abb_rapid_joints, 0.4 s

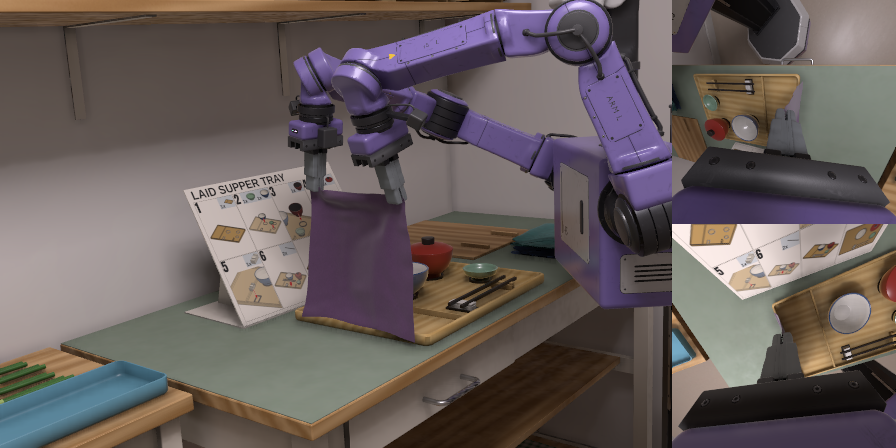R joints 117 15 87 58 -27 -136 -36, 591 -107 1072, 10 -11 -99, -76 -65 0, 2. L joints 166 -8 14 87 51 -106 -3, 443 74 1072, -22 -18 -96, 73 62 -29, 2. Torso joints 631. Base. Camera 479 1436 1304, 5 -98 -20, -100 -4 -7
T_ROB_R: MoveAbsJ [116.6,14.7,86.7,58.0,-27.3,-136.2,-36.3], vmax, fine, tool0;
T_ROB_R: g_MoveTo 1.9;
T_ROB_L: MoveAbsJ [165.7,-7.6,14.4,87.0,50.8,-105.8,-3.1], vmax, fine, tool0;
T_ROB_L: g_MoveTo 1.9;
Set_torso [631.1];
Set_base [0.0,0.0,0.0];

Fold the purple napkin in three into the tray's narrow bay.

T_ROB_R: MoveAbsJ [114.9,16.0,91.5,58.5,-31.6,-137.7,-48.5], vmax, fine, tool0;
T_ROB_R: g_MoveTo 1.1;
T_ROB_L: MoveAbsJ [169.2,-4.6,22.2,91.5,50.0,-99.7,12.7], vmax, fine, tool0;
T_ROB_L: g_MoveTo 2.2;
